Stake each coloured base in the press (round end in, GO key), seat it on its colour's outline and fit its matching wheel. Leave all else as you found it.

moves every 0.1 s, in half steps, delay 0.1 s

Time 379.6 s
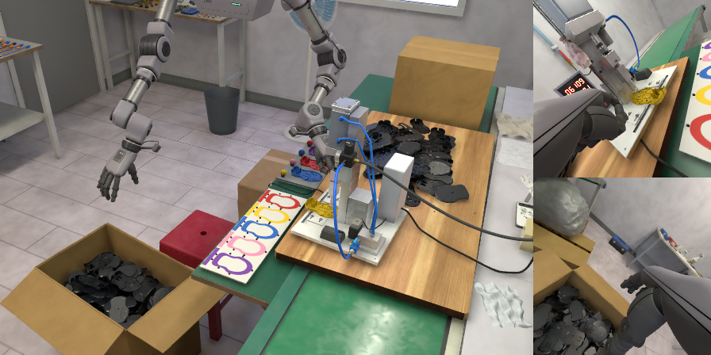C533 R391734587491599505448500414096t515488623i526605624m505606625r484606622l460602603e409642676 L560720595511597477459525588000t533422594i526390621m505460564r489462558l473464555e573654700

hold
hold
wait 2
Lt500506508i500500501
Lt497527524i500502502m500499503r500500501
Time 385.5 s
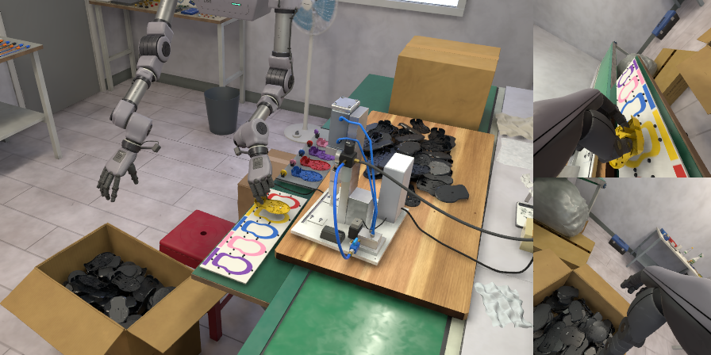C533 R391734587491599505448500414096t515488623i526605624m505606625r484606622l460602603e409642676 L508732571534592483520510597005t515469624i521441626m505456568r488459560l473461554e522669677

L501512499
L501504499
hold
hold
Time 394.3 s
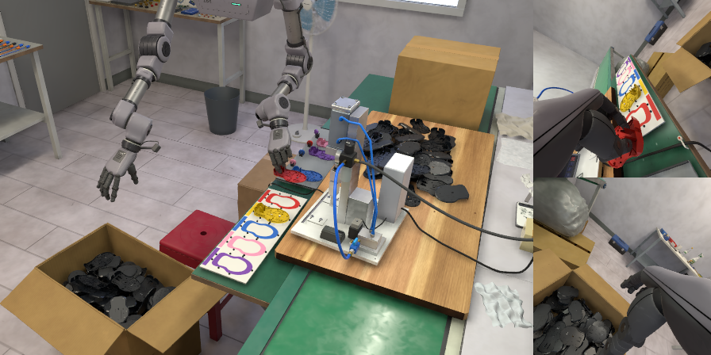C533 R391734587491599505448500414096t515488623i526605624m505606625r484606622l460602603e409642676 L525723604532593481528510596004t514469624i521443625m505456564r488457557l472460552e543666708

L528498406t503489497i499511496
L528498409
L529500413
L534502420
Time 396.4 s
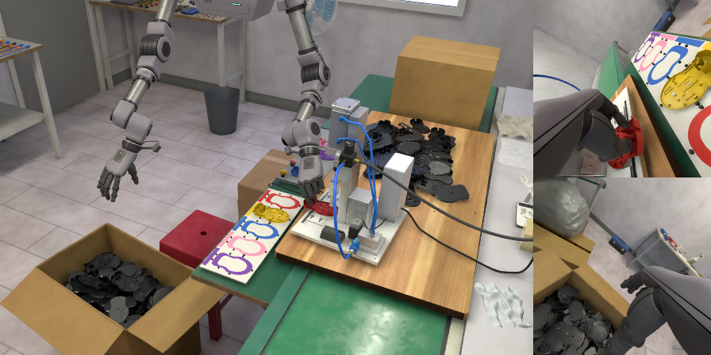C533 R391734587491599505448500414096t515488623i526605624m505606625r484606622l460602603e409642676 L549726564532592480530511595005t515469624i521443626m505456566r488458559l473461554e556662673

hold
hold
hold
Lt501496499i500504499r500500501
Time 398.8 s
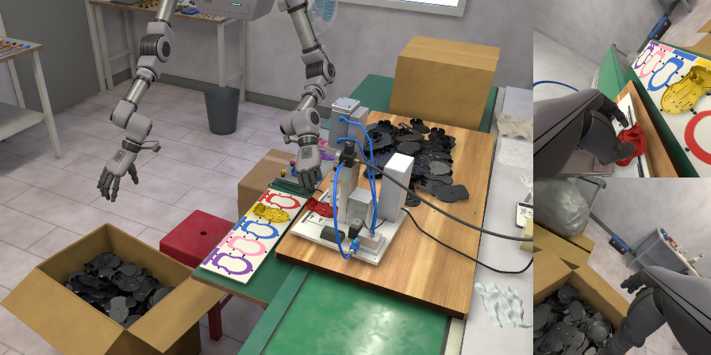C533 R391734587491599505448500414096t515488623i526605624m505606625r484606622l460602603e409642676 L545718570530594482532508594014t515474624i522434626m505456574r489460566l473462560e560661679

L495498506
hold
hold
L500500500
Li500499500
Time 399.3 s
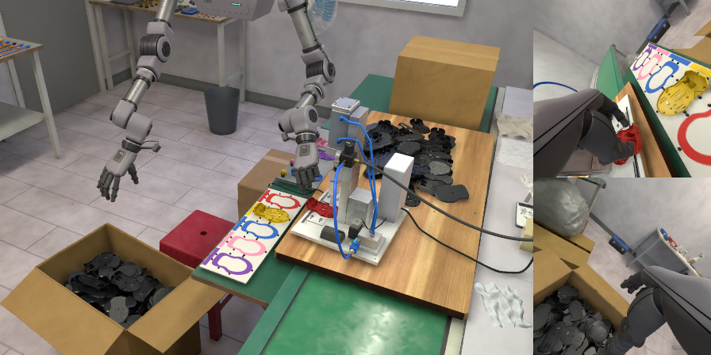C533 R391734587491599505448500414096t515488623i526605624m505606625r484606622l460602603e409642676 L544718571530594482532508595014t515474624i522434626m505456574r489460566l473462560e560661679

Lt515494500i501487501m500500505r500500501
Lt538476492i504463497m500490532r500501516l500501506
Lt550457477i506438482m500447551r499475548l499493528
Lt537443462i506440473m500402531r494423548l492456544
Lt504442456i504462477m500401497r492401519l484420523
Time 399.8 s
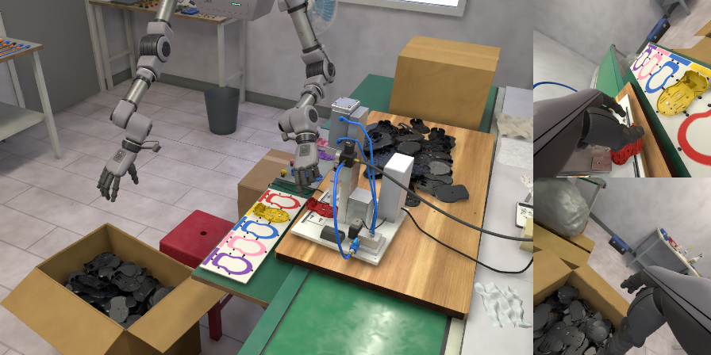C533 R391734587491599505448500414096t515488623i526605624m505606625r484606622l460602603e409642676 L544718571530594482532508595022t561446612i527386619m505431619r489454600l473462577e560661679

Li502483486m500438476r493421489l485427502
Lt491484488m500487491
Lt495498501i500502502m500509506r499490491l497489491
Lt496508511i498513512m500552522r502522513l501503502
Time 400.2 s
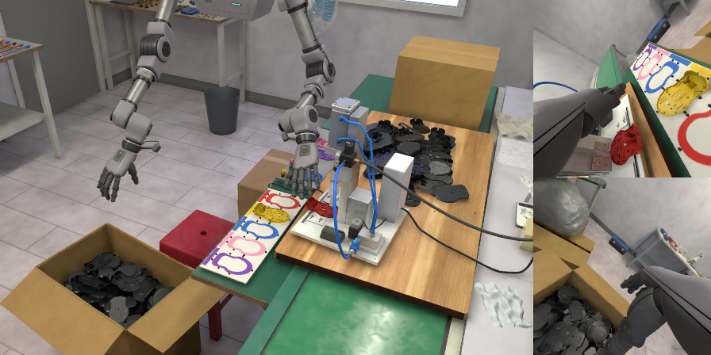C533 R391734587491599505448500414096t515488623i526605624m505606625r484606622l460602603e409642676 L544718571530594482532508595028t560399576i530359599m505352608r480361603l457384592e560661679

Lt487514515i498520516m500595496r507577512l509541514
Lt478519515i497522515m500593456r509601475l516576493
Lt478516509m500558442r506576441l514572462
Lt486509504i499508504l507540453
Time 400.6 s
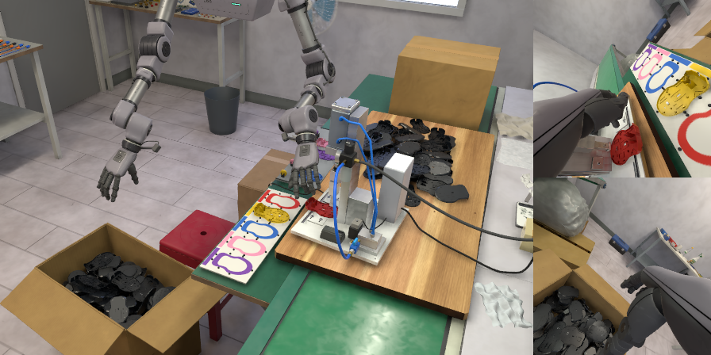C533 R391734587491599505448500414096t515488623i526605624m505606625r484606622l460602603e409642676 L544718571530594482532508595000t544414592i527381617m505455593r489451602l469442599e560661679

Lt495505502i499506503l501509471
Lt498502502i499505503m500500493r500499493l500500492
Lt499501501m500499495l500500495
L506502503499498501500t499501500
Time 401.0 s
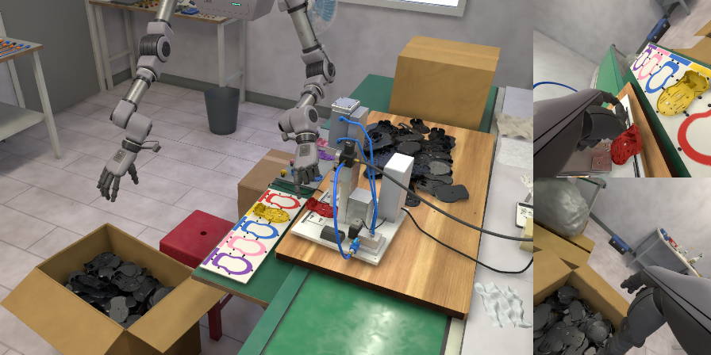C533 R391734587491599505448500414096t515488623i526605624m505606625r484606622l460602603e409642676 L544718571530594482532508595000t534422595i527389621m505460567r489463559l473464558e560661679

L513504509496492504500t499500499
L528508520490482508500
L538510526485474511500
L544512532482472514500
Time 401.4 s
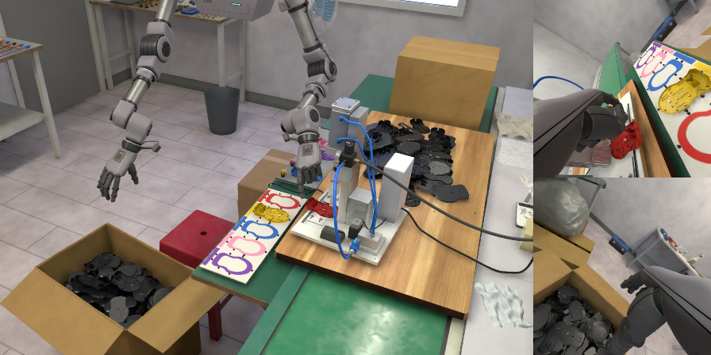C533 R391734587491599505448500414096t515488623i526605624m505606625r484606622l460602603e409642676 L548719574527594480522514597000t533422595i526390621m505459564r489463559l473464554e564660684

L543512533482472514500
L543514533482470514500
L544514532482468514500
L546514533482468514500
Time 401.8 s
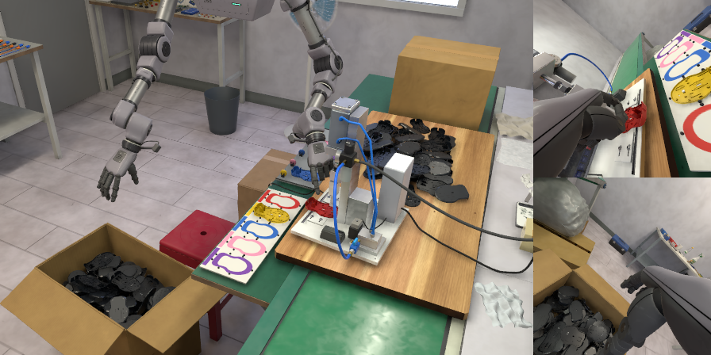C533 R391734587491599505448500414096t515488623i526605624m505606625r484606622l460602603e409642676 L557722581523594474499527596000t532422595i526390621m505459564r489463559l473464554e570657691

L544514532482470514500
L544514532482470514500
L546514530482470514500
L545516522481470512500
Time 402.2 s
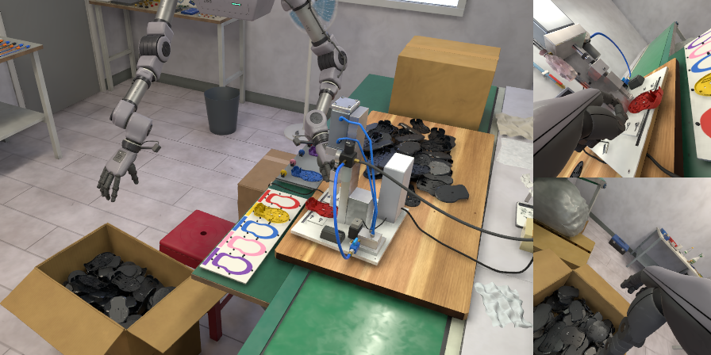C533 R391734587491599505448500414096t515488623i526605624m505606625r484606622l460602603e409642676 L567724587521592467475538589000t532422595i526390621m505459564r489463559l473464554e573654695

L549518509481470510500
L548524476485472502500
L554528446487474496500
L553528432487476494500
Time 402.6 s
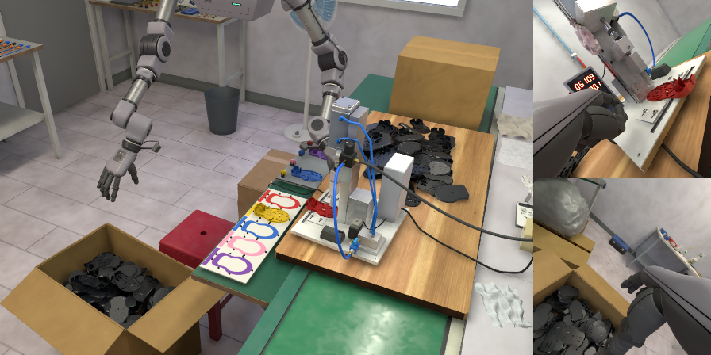C533 R391734588491599505448500414096t515488623i526605624m505606625r484606622l460602603e409642676 L578729586525588460455547576000t532422595i526390621m505459564r489463559l473464554e569657689

L553526435488478492500
L548518449493486496500
L541508464497492497500
L532502480
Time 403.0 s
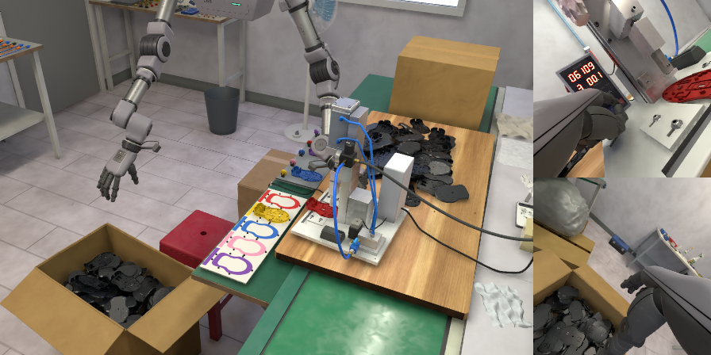C533 R391734587491599505448500414096t515488623i526605624m505606625r484606622l460602603e409642676 L589733573533584457448554566000t532422595i526390621m505459564r489463559l473464554e563659674

L519500488
L508500494
L503500500
L488498511501500501500i500498499
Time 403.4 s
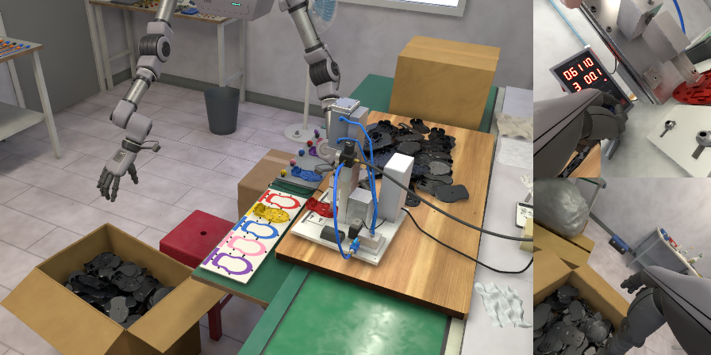C533 R391734588491599505448500414096t515488623i526605624m505606625r484606622l460602603e409642676 L592733571535584457448555565000t532422595i526392622m505459564r489463559l473464554e563659672

L469494523503502503500
L444484538510508507500
L429474552518514510500
L424464558521518513500
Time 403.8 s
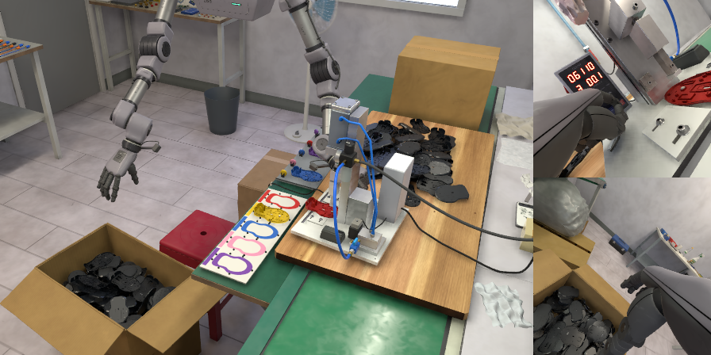C533 R391734587491599505448500414096t515488623i526605624m505606625r484606622l460602603e409642676 L583731577530587460449550570000t532422595i526390621m505459564r489463559l473464554e566659684

L422460559522522514500
L425460556523522513500
L428462553523520513500
L447472538516514509500
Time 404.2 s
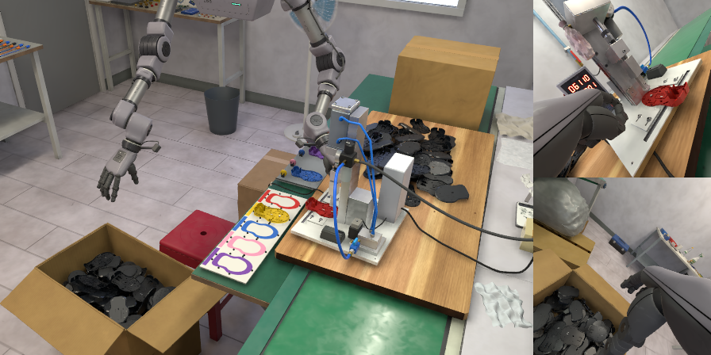C533 R391734587491599505448500414096t515488623i526605624m505606625r484606622l460602603e409642676 L566723590516595472456532584000t532422595i526389621m505459564r489463559l473464554e573655698

L467484522510508507500
L486492509
hold
hold
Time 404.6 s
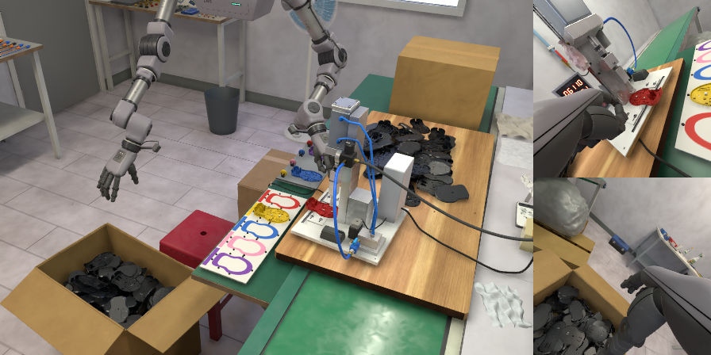C533 R391734587491599505448500414096t515488623i526605624m505606625r484606622l460602603e409642676 L560720595511597478460524588000t532422595i526389621m505459564r489463559l473464554e573654700

hold
Lt500502502i500501501
Lt499516516i500502501m500500501r500500501
Lt494543530i499504503m500499505r500499503l500500501
Lt488569529i499505503m500498507r500499504l500499503
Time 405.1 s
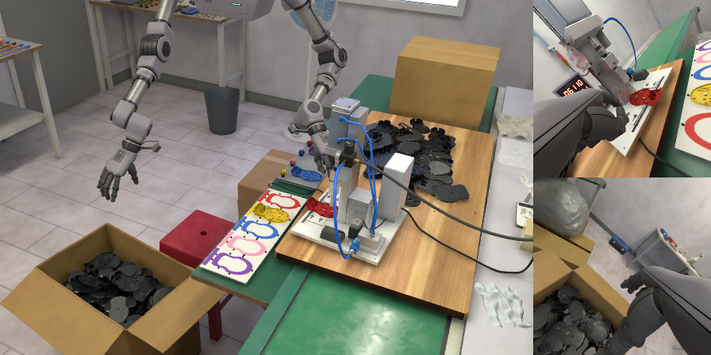C533 R391734587491599505448500414096t515488623i526605624m505606625r484606622l460602603e409642676 L560720595511597478460524588000t532436610i526391622m505459566r489463559l473464554e573654700

Lt485573514m500499506r500499504l500499504
Lt488554500m500498505r500498504l500499504
Lt493529495m500498504r500498504
Lt497511497
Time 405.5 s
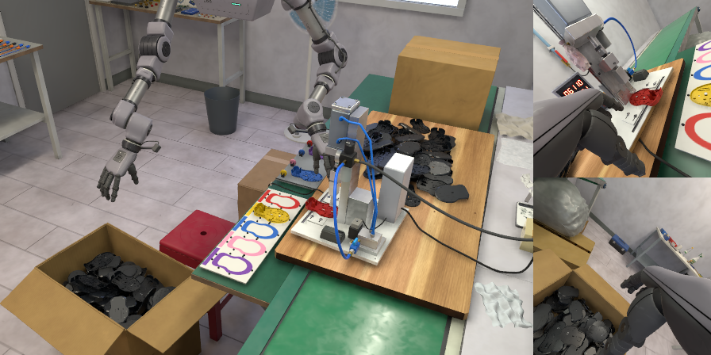C533 R391734587491599505448500414096t515488623i526605624m505606625r484606622l460602603e409642676 L560720595511597478460524588068t517509624i526395625m505457573r489461565l473463559e573654700

hold
L499500499500502500500t499493501i500503501
L498500496501504499500t499489501i499507501
L494500486501508496500t500486501i499510501
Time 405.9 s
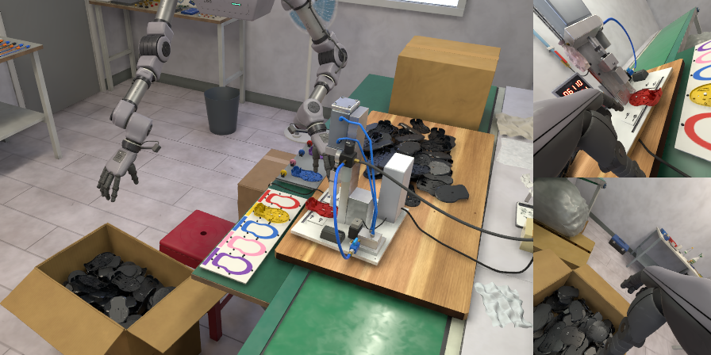C533 R391734587491599505448500414096t515488623i526605624m505606625r484606622l460602603e409642676 L560720595511597478461524589064t515506624i526398626m505456574r489460566l473463559e573654700

L486498474504516493500t500488500i499510500
L480496466507524490500t500489500i499510500
L478494459508530485500t500489500i499510500
L476494455509532484500t500488500i499511500
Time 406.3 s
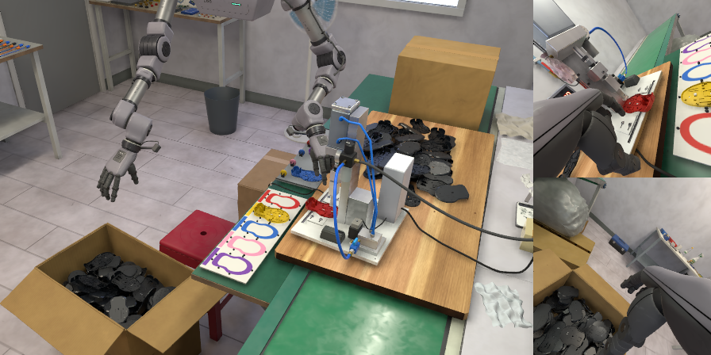C533 R391734587491599505448500414096t515488623i526605624m505606625r484606622l460602603e409642676 L556719588515597480478523595042t515491624i524412626m505456574r489460566l473463559e571656695

L475494453509532484500t500488500i499510500
L474494455508532485500t500490500i499511500
L475494456508532485500t500493500i499511500
L475494456508532485500t500500499i500504499
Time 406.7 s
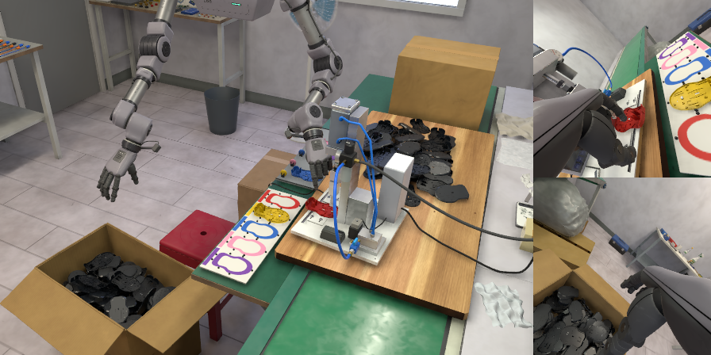C533 R391734587491599505448500414096t515488623i526605624m505606625r484606622l460602603e409642676 L551718578521596482503518598023t515479624i523425626m505456574r489460566l473463559e567659687

L475494456508532485500t501485496i499518495m500500498r500500498l500500499
L476496457508530485500t500501500i500503500m500501500r500500499l500500501
L480496463508526485500t500501501r500500501l500500501
L483496471507520490500t501488497i499511497m500500499r500500499l500500499
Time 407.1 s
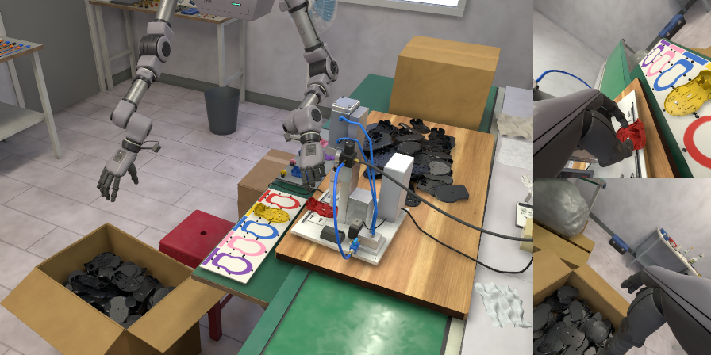C533 R391734587491599505448500414096t515488623i526605624m505606625r484606622l460602603e409642676 L546717569527594482526511596016t515475624i522433625m505457574r489460565l473463560e562661678

L489498482503514494500t499501501i500498501m500499500r500500501l500499500
hold
L500500500501502499500t499509502m500500501l500500501
L500500500
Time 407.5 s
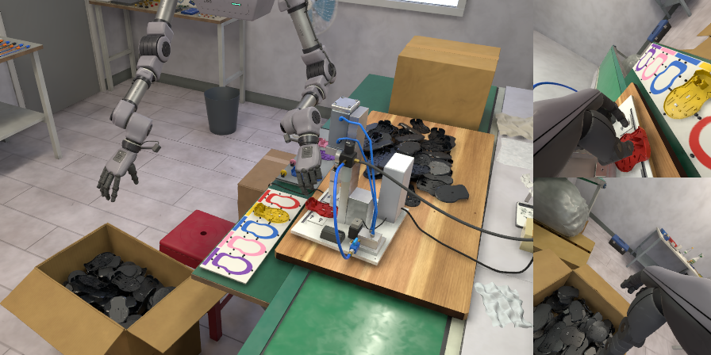C533 R391734587491599505448500414096t515488623i526605624m505606625r484606622l460602603e409642676 L545717567529594482533508594016t515475624i522432626m505456574r489460566l473462560e560661676

Li500499500
hold
L510514495t500495500i499505499
L523538486i499506500
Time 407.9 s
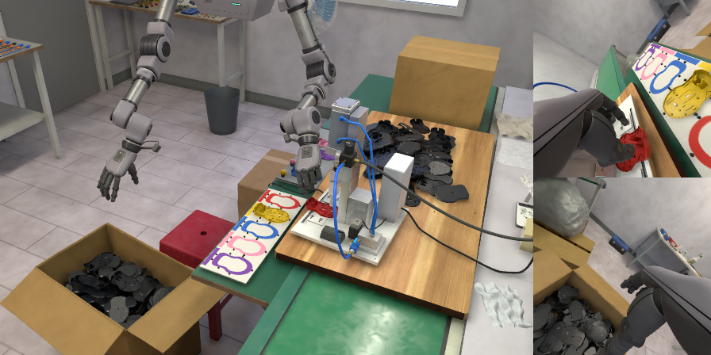C533 R391734587491599505448500414096t515488623i526605624m505606625r484606622l460602603e409642676 L546718566529594482533508594017t515476624i522432626m505456574r489460566l473462560e560661675

L527548484500498500500t500495500
L518542489t500496500i499505500
L507528495t500496500i499506500
L503512500t500496500i499506500
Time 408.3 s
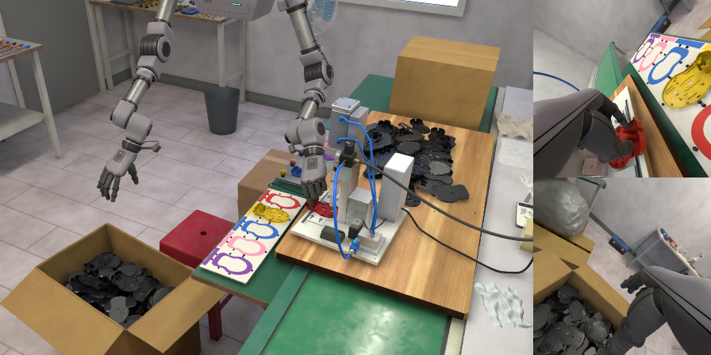C533 R391734587491599505448500414096t515488623i526605624m505606625r484606622l460602603e409642676 L550726564529594482532508595007t515470624i522439626m505456574r489460566l473462560e557662672

Lt500496500i499506500
L501502501t501499500i500503499
Lt501495498i500507497m500500499r500500499l500500499
Lt501490497i499511496m500500497r500500497l500500497
L499500501t501488496i499512495
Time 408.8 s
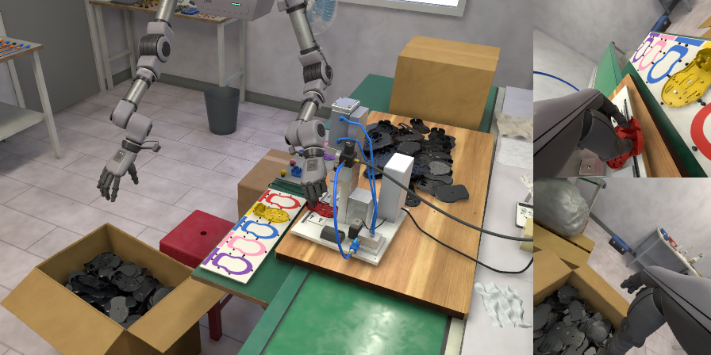C533 R391734587491599505448500414096t515488623i526605624m505606625r484606622l460602603e409642676 L550727564529594482532508594005t515469624i521442626m505456574r489460566l473462559e557662672

L497498503499498499500m500500497r500500497
L486496509496496499500t502488497i499511496m500500497r500500497l500500498
L471492517496496499500m500500497l500500498
L453488528496496499500m500500497r500500497l500500498
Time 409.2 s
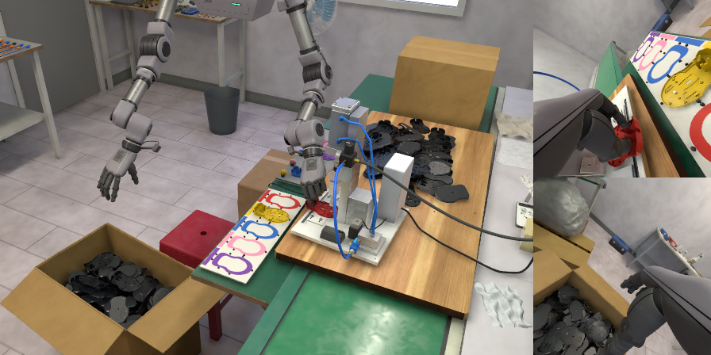C533 R391734587491599505448500414096t515488623i526605624m505606625r484606622l460602603e409642676 L548726565530593481530509595003t514468624i521442625m505456570r489460562l473462556e556663675

L440488537496496499500m500500497r500500497l500500498
L430494548499496499500
L427500558500494500500t503489497m500500497r500499497l500499498
L424506566500492500500
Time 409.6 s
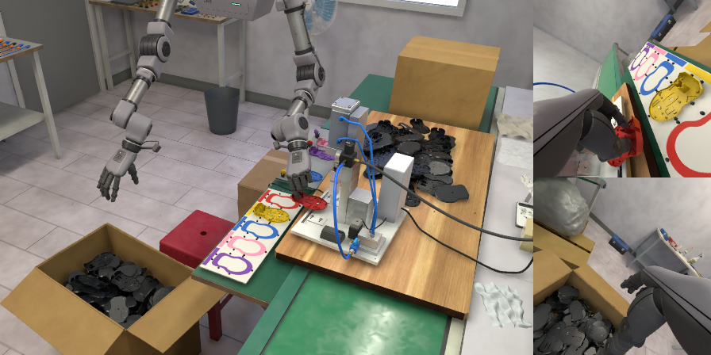C533 R391734587491599505448500414096t515488623i526605624m505606625r484606622l460602603e409642676 L535724574532593480527511596003t514467624i521442626m505456566r489460559l473462554e547667685

L429514570500492500500m500500497l500499498
L440520564500492500500m500499498r500499499
L453526549500494500500
L472532528500496500500m500499499r500498499l500499499
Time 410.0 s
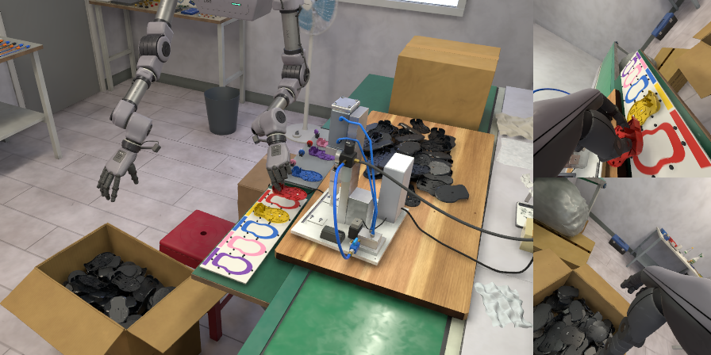C533 R391734587491599505448500414096t515488623i526605624m505606625r484606622l460602603e409642676 L521727588533593482521511597004t514467624i521442626m505456563r488458556l473461552e534669696

L489534512
L497530503
L500518500
L500508500
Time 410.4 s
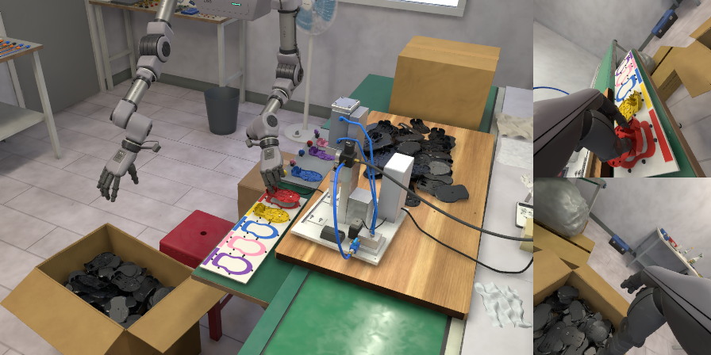C533 R391734587491599505448500414096t515488623i526605624m505606625r484606622l460602603e409642676 L518734591533593482520511597004t514467624i521442626m505455563r488457556l472460551e532669696

hold
hold
hold
L500504500
L501508499501498501500
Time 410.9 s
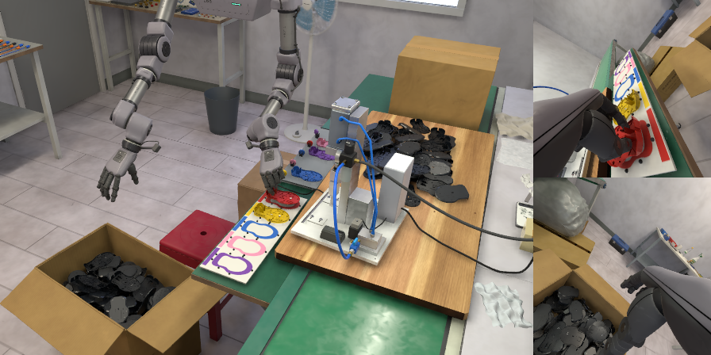C533 R391734587491599505448500414096t515488623i526605624m505606625r484606622l460602603e409642676 L518734591533593482520511597004t514467624i521442626m505455563r488457556l472460551e532669696

L501512499
L500514500
L500514500
L500512500
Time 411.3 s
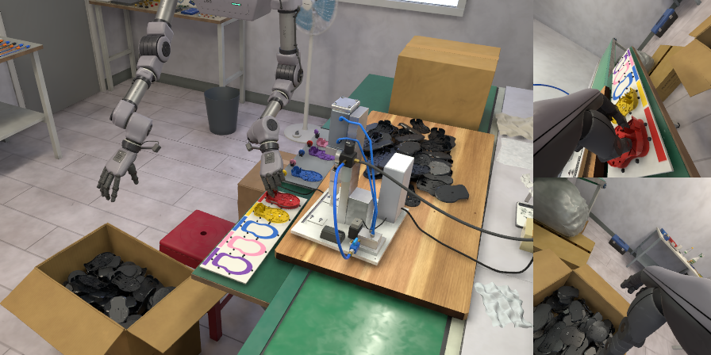C533 R391734587491599505448500414096t515488623i526605624m505606625r484606622l460602603e409642676 L518737591533593483519511598004t514467624i521442626m505455563r488457556l472460551e532670695

L500506500
hold
Lt504489497l500499500
hold
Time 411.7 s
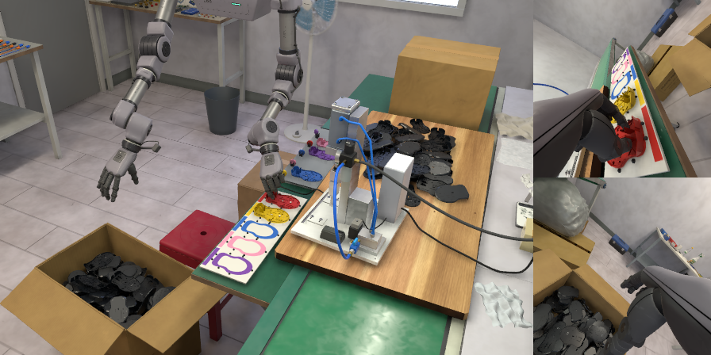C533 R391734587491599505448500414096t515488623i526605624m505606625r484606622l460602603e409642676 L518738591533593483519511598004t514467624i521442626m505455563r488457556l472460551e532670695

Lt503492498i499509497
Lt500497499i500503499l500501500
Lt499500500i500499500
Lt499501500
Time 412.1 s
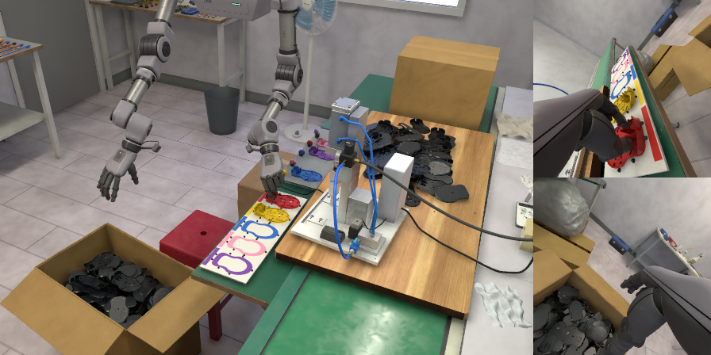C533 R391734587491599505448500414096t515488623i526605624m505606625r484606622l460602603e409642676 L518738591533593483519511598005t515468624i521441626m505455563r488457556l472460551e532670695

Li500499500
Lt500501500
Lt500503500i500497500
Lt501507500i501492500m500501503r500501503l500501502
Lt501508500i501491500m500502507r500503506l500501504
